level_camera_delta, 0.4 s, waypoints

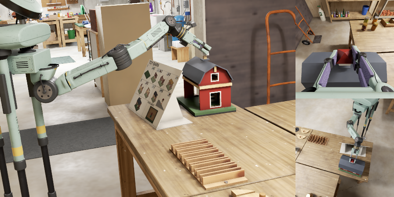R 284 297 2027, 78 60 16, 20 0 -98, 38. Base. Camera 614, -2 26 97, 100 7 0

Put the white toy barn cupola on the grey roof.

R500509500500500500462 B500500500
